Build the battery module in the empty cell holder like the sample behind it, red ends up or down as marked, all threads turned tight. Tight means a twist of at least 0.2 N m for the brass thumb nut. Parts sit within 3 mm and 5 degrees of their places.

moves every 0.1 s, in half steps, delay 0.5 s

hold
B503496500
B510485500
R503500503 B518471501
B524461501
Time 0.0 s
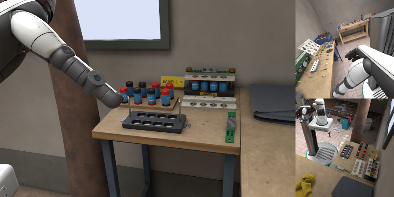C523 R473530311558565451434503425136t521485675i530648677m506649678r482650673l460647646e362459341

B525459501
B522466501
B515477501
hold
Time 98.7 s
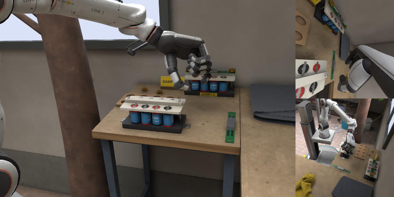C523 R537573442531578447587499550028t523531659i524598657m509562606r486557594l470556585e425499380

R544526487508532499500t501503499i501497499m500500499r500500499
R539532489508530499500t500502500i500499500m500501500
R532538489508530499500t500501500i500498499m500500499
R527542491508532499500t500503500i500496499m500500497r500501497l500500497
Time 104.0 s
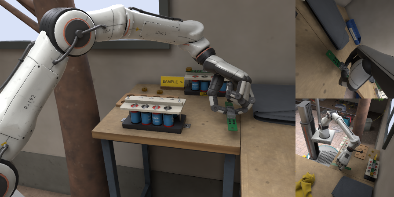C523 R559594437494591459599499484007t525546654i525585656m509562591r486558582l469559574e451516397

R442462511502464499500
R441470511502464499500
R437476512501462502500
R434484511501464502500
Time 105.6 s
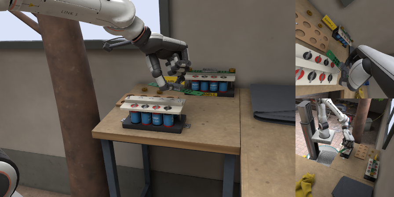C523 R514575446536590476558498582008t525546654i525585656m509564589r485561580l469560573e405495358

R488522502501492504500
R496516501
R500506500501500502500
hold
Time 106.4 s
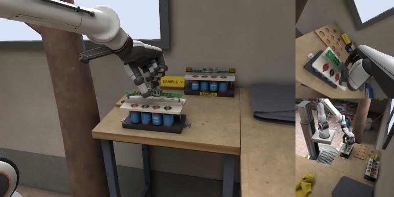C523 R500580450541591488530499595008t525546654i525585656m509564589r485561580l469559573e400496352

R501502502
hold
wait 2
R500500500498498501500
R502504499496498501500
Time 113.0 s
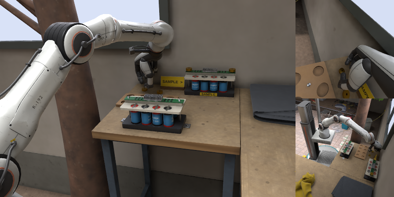C523 R489602530499600504459496591021t524537655i524596657m509562605r486557594l470555585e448529416

R499526498
R499530498
R499520496
R499510496
hold
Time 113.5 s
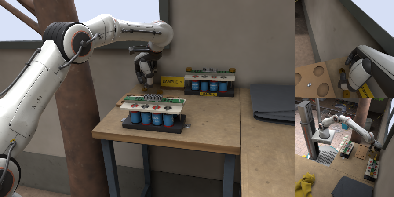C523 R489602530499600504459496591021t524537655i524596657m509562605r486557594l470555585e448529416

hold
Rt500503500i501497500
Rt500505500i501495500
Ri501495500
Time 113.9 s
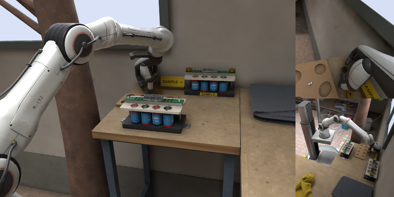C523 R489608529499600504459496591021t524537655i524596657m509562605r486557594l470555585e448529416

Ri500495500
Rt500502500i500495500
Ri500495500
Rt500503500i501494500
Rt500500499i500498499r500500499
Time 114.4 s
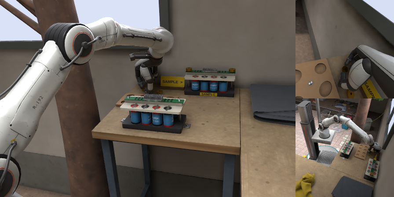C523 R489608529499600504459496591014t524541655i525592657m509562605r486557594l470555585e448529416

Rt500502498i500497498m500500497r500501497l501501498
Rt501505497i501495496m500499495r500500496l501501496
Rr500500496
R497488499t501507498i501494498m500500495r500500496l501501496
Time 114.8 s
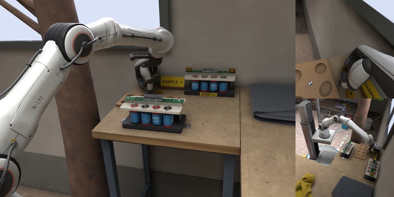C523 R489608529499600504459496591011t524542655i525587657m509562605r486557594l470555585e448529416

R497478499m500500495r500500496l501501497
R499468498r500500496l501501497
R499462498m500500496r500501496l500500497
R498452494t500506498m500500496r500501496l500500497
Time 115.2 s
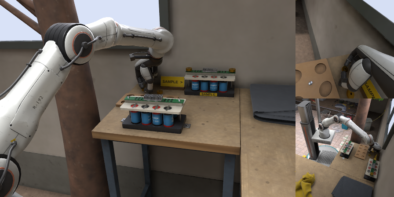C523 R489608529499600504459496591010t525543654i525586656m509561601r486557590l470556581e448529416

R496444489500502500500m500500496r499501496l500501497
R496440480m500501496r499501496l500501497
R494436470500502500500
R491434454498502501500m500502498r500502498l500501498
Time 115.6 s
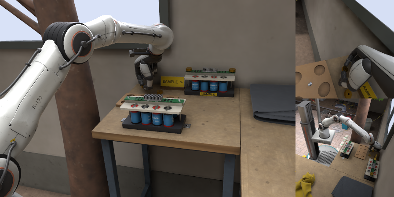C523 R489602529499600504459496591009t525543654i525586657m509561596r486557586l470557577e448528416

R488440439498504501500
R485450423
R483458411500504500500m500501499r499502499
R483470403
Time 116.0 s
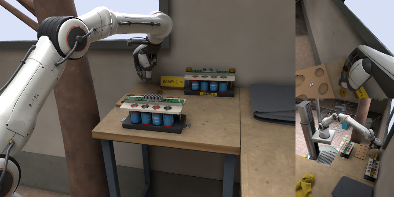C523 R488590526499600504460496592010t525543654i525586657m509562591r486558581l469558574e446523412

R482482401498504501500
R482492401
R482496401496502501500
R481498397496504501500
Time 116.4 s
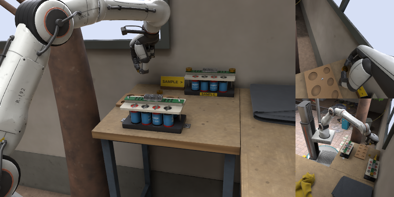C523 R486579510499600505463495593010t525543654i525586657m509564589r486560580l469559572e439510398

R481500399
R483500403496502501500
R484502408496504501500
R486506418
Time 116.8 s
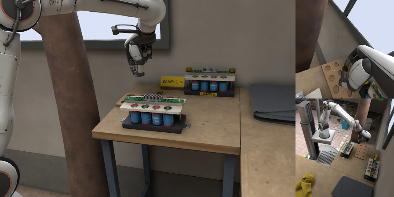C523 R482577488500600505466495594011t525543654i525586657m509564589r485561579l469559572e429501382

R489514434496502501500
R493522460
R496524480
R499518492
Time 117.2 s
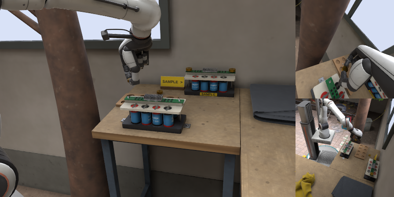C523 R479577467500600505469495595011t525543654i525586657m509564589r485561579l469559572e418496369

R499506498
hold
hold
hold
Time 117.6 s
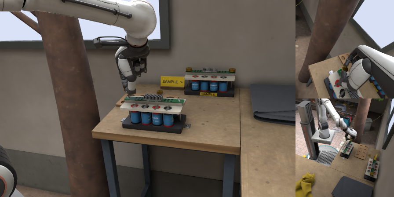C523 R477581458499600505470495595011t525543654i525586657m509564589r485561579l469559572e413496364

hold
R500500500
R500502500
hold
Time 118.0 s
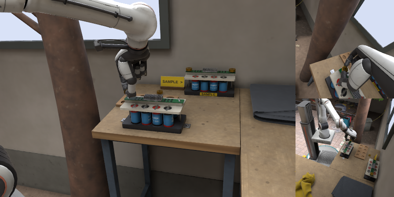C523 R477582457499600504470496595011t525543654i525586657m509564589r485561579l469559572e414496365

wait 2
R499502498502500499500
R499504498504500499500
R497504499504500499500
R498504501
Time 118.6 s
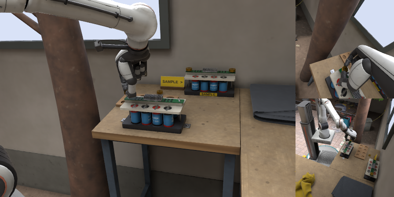C523 R478582458499600504470496595011t525543654i525586657m509564589r485561579l469559572e414496365

R500504500
R499504498
R499504498500506500500
R500504500500512500500
R499502498500520500500
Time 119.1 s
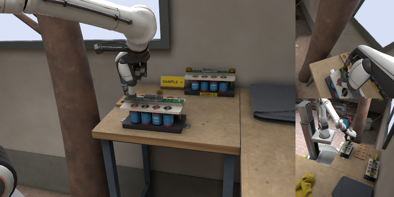C523 R477583457500600506470495595011t525543654i525586657m509564589r485561579l469559572e413496364

R499500498502530499500t501504499
R499500498501534497500
R499500498499534498500t501505499
R499500498500534500500
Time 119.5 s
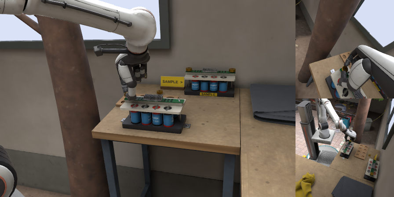C523 R477585458500600505473495596010t525544654i525586657m509564589r485561579l469559572e413496364

R499498498502532499500
R499500498501520497500
hold
hold
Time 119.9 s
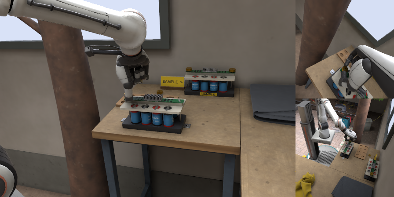C523 R478585457501600506495494600011t525544654i525586657m509564589r485561579l469559572e406495359

R502500499499500503500t501504499i501495498
R504500499497500505500t500501499i500498499
Rt500499500i500501500
R497502499t500499500i500501500
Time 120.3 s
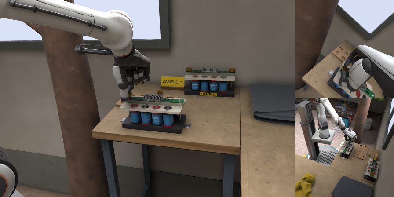C523 R478585457502600506513494599010t525544654i525586657m509564589r485561579l469559572e402496355

R477502501t500498500i500502500
R463500502t500497500i500502500
R478498490i499504500m500499503r500499502l500499502
R503498478t499500500m500498509r501496505l501498505
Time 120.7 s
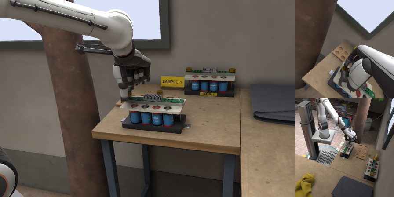C523 R478585457500600505513495599011t525543654i525587657m509564589r485561579l469559572e403495356

R532500477m500497511r500497509l501496506
R551498487m500499510r500499506l501498507
R553500501i500496498r500500506l501499505
R535502516i501494497
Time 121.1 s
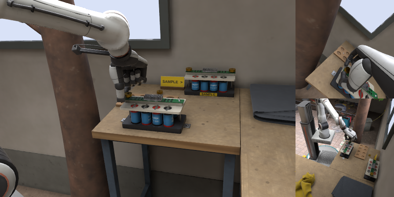C523 R473585457501600505513495599015t525541654i525589657m509564589r485561580l469559572e400496353

R508500525i500498499m500500502r500500503l501500502
R487498525m500500502r500500503l500500502
R465498520m499500503l500500502
R449498511
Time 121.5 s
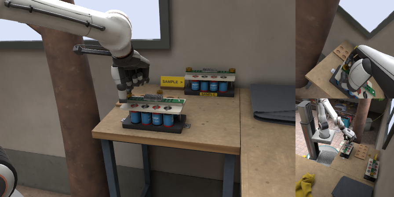C523 R480585454501600505513495599016t524541654i524595658m509561601r486558588l469556580e404495357

R449498498t504503500
R468500487500500500500t504506499
R492500475
R511500469t500501500r500500501l501500501
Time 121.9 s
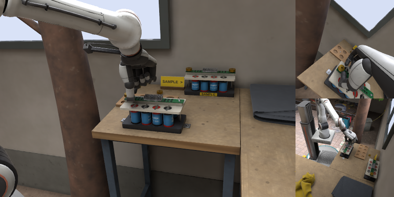C523 R481585459500600504513496599016t522540655i524592656m509561603r486558592l469556583e406495358

R534500476t499499500
R551498489
R551500502
R534502514
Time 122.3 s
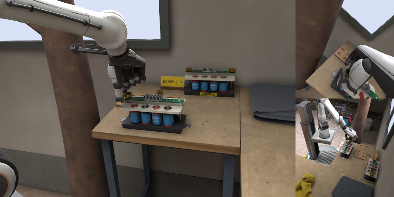C523 R473585458501600504513495599014t525541655i524592656m508561605r486558593l469556584e400496354

R508500525
R488500527
R465498520i500499500
R449498511
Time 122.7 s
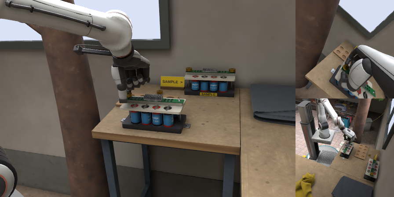C523 R480585455500600504513496599016t524541655i524595657m508562605r486558594l470556585e404495358

R449498498t504504500
R466500486t504506499
R492500475
R511498471t500500499
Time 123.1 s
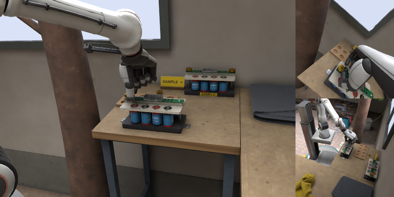C523 R481585459500600504513496599016t522539655i524593657m508561605r486558594l470556585e406495359

R534500476t499499500
R549500488
R549502503
R535500516i500494498
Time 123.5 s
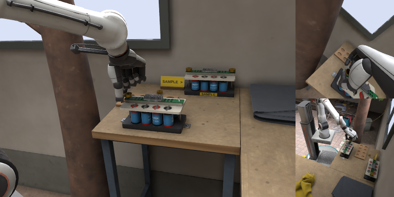C523 R473585458501600504513496599014t525542655i524593657m508561605r486558594l470556585e400496354

R508498525i500497499
R487500525i500499500
R465500520
R449498511
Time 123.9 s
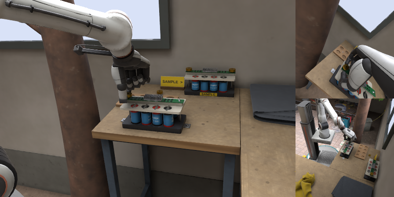C523 R480585455500600504513496599016t524541655i524595658m508562605r486558594l470556585e404495358

R449498498t504504500
R468500487t504506499
R492500475
R511498469t500500499
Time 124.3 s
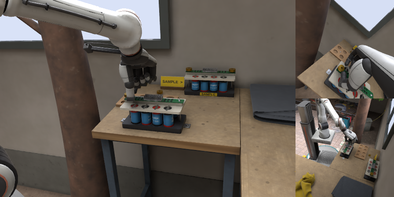C523 R481585459500600504513496599016t522540655i524592657m508561605r486558594l470556585e406495359

R534500476t499499500
R551500489
R551502502i500496498
R532500515
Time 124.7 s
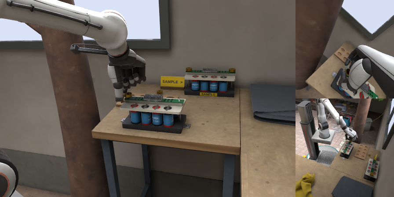C523 R473585458501600504513496599014t525542655i524592657m508561605r486558594l470556585e400496354

R506498525
R487500525i500499500
R465500520
R449498511
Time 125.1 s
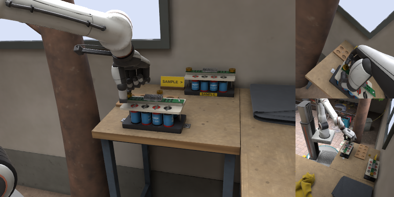C523 R480585455500600504513496599016t524541655i524595658m508562605r486558594l470556585e404495358

R451498499t504504500
R468500487t504506499
R491500473
R509498470t500500499
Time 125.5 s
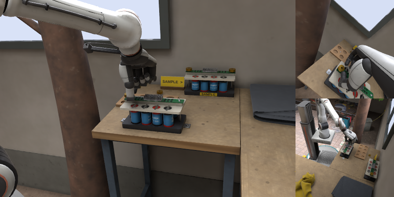C523 R481585459500600504513496599016t522540655i524593656m508561605r486558594l470556585e406495359

R523500482t499499500
R531500498
R526500502
hold
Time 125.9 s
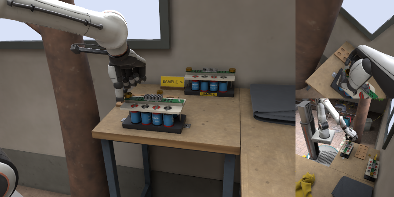C523 R473585458501600504513496599014t525542655i524593657m508561605r486558594l470556585e400496354

Ri500497499
hold
Ri500496499
hold
